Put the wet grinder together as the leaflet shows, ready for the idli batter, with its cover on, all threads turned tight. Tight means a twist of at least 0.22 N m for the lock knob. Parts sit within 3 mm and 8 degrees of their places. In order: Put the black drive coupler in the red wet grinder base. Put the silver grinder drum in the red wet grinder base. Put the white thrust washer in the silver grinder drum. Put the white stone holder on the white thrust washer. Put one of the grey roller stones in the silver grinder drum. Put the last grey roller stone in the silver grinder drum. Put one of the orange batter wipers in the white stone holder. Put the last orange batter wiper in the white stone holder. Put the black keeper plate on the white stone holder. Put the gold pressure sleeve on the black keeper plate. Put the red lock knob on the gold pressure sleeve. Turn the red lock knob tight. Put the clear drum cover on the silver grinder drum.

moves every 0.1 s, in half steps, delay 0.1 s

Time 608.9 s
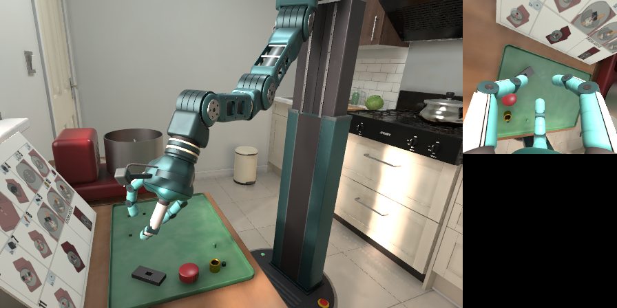C518 R461577366455588515486476596049t500467652i528516653m472516652e516519433

R500544500e500542500
R500542500e500542500
R500542500e500542500
R500542500e500542500
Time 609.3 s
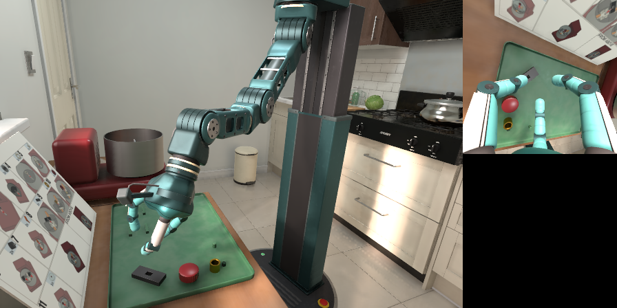C518 R461587366455588515486476596049t500467652i528516653m472516652e516528433

R500540500e500542500
R500540500e500542500
R500542500e500544500
R500538500e500546500
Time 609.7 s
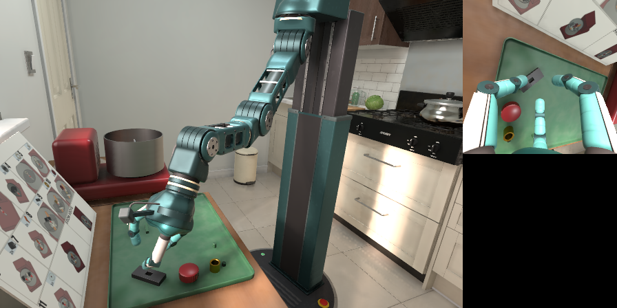C518 R461594366455588515486476596049t500467652i528516653m472516652e516537433

R500526500e499540502
R500512500e500522500
hold
hold
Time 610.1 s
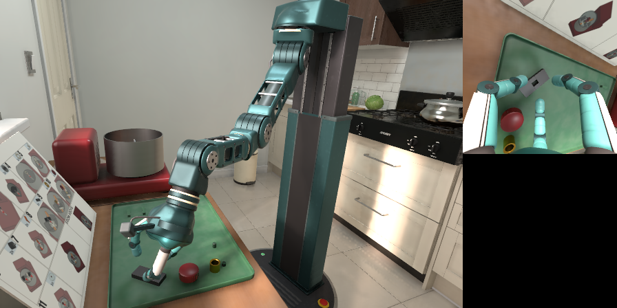C518 R461599366455588515486476596049t500467652i528516653m472516652e516542433

hold
hold
R491516505
R483530507
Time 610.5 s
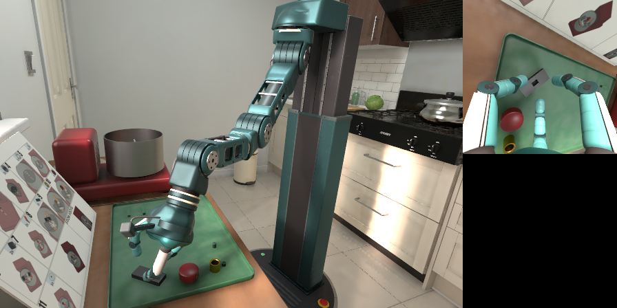C518 R461599366455588515486476596049t500467652i528516653m472516652e516542433

R481532507
R485526504
R492516503
hold
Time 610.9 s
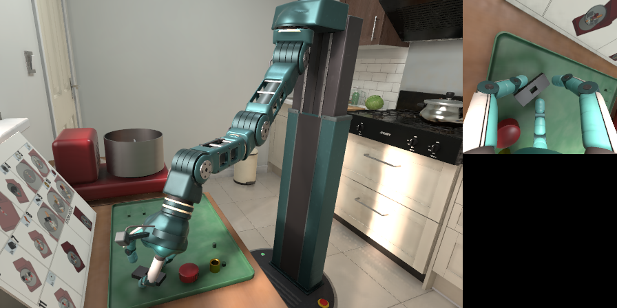C518 R458605367455588515486476596048t500468652i528516653m472516652e514540432

hold
Rt500504501i495497500m504498500
Rt500510501i490494500m509495501
Rt500511501i489494500m510494501
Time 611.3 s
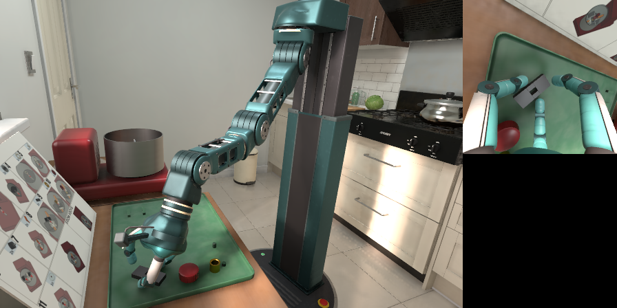C518 R458605367455588515486477596044t500470652i526515653m474515652e514540432

Rt500506500i498499500m504497500
Rt500504498i495497497m505497497
Rt500507496i492495496m509495495
Rt500509496i489494495m511493494
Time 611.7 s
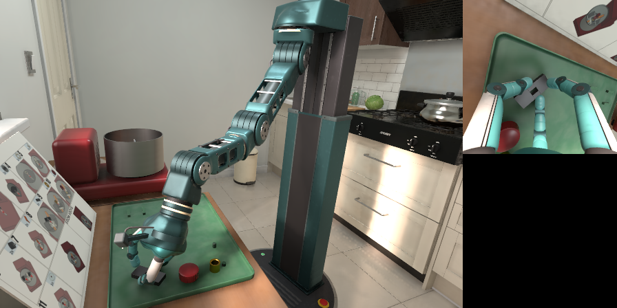C518 R458605368455588515486477596027t500477652i516509651m480512652e514541432

Rm510494496
R500494500t500507498i497498499
R500480500t500506498i501500501m508495497
R500468500t500504499i505503503m504497499
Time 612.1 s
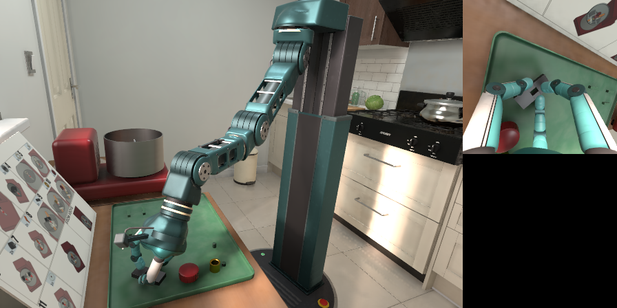C518 R458605368455588515486476596021t500477652i509505648m480511652e514541433

R500466500m503498499
R500470500
R501476498m504497498
R501484498
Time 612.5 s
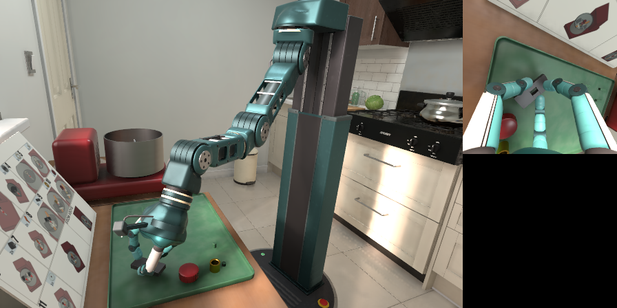C518 R458598368455588515486476596025t500477653i514508650m479512653e514542433

hold
hold
R499500502
hold
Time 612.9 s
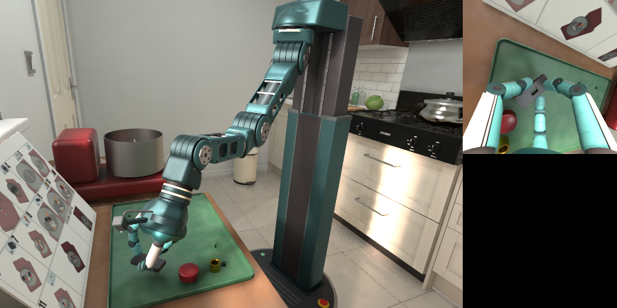C518 R458597368455588515486476596025t500477652i514508651m479512652e514542433

hold
R495484511497500501500
R490466526494502504500
R481450553489506508500
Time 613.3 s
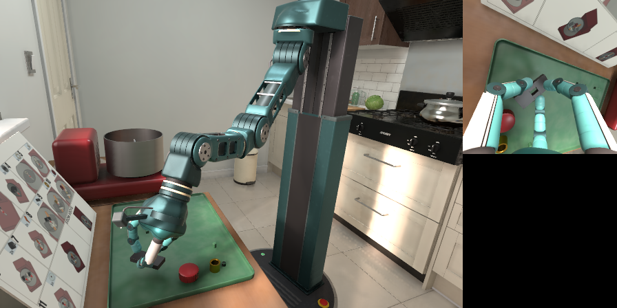C518 R457593370454588513487478597025t500477652i514508651m479512652e515545436

R474442576485508513500i499500499m506496498
R467440591485510513500t500505498i498499499m507496497
R466442594489514510500t500506497i497498498m508495496
R464444594494516508500t500507497i497498498m509495496
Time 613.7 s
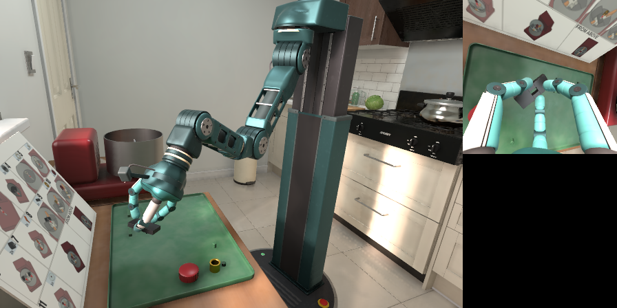C518 R451581387448585507495488599024t500477652i512507650m480512652e516557449

R464446594497516505500t500508497i497498498m510494496
R463448595498518504500t500509497i497498499
R462448597500520500500
R461450599503522499500
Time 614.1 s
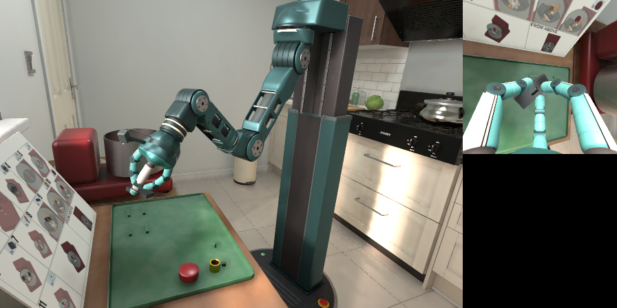C518 R443570407447584512507491599021t500478652i509505648m480512652e512559456

R461450599503522499500
R462454597502524501500
R462456597500524500500
R461458599501524498500
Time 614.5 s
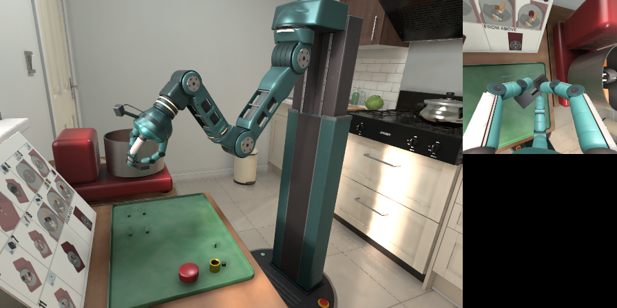C518 R435560428450584520523490597020t500478652i508505648m480512652e505558461

R460460601501524498500t500505497i504502501m507496497
R460462601502524501500t500503499i506504503m504497499
R459466603502524501500
R461470603502524496500m504497499
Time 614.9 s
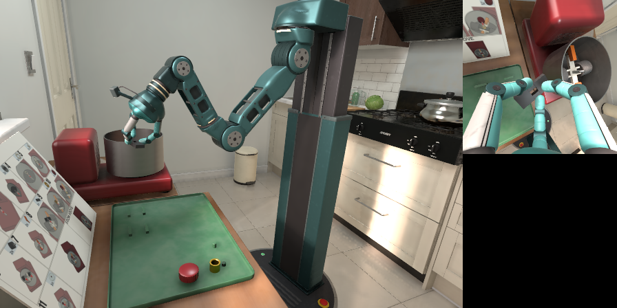C518 R427552449454584529539490592025t500477652i513508650m479512653e497554467

R459474603503526495500m504497498
R459482604502526492500t500504498
R459492604503526490500
R461506599502526487500
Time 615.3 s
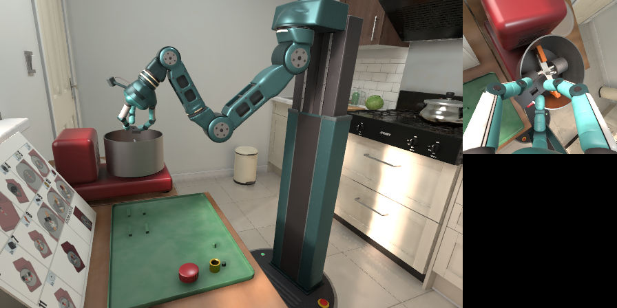C518 R419549471465586537555486583026t500477652i514508651m479512653e488549476

R464522589502524486500
R474538563502516487500
R484546539502510492500t500505498i498499499m506496497
R494542517t500506498i497498499m507495497
